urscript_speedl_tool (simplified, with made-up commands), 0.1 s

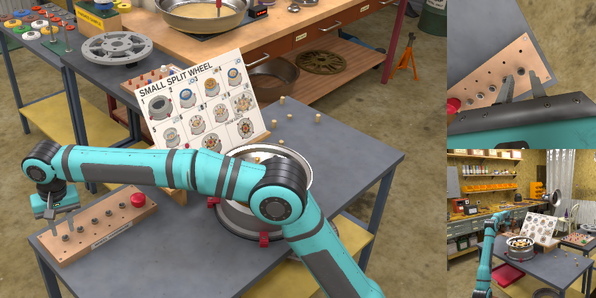R -408 945 895, 0 100 0, -91 0 -41, 32. Base. Camera 986, 1 60 80, 100 -2 0

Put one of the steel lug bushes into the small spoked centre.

speedl(in_tool([-0.003, -0.001, 0.063, 0.00, 0.00, 0.00]), a=5)
rq_move(181)
set_base([0.000, 0.000, 0.00])
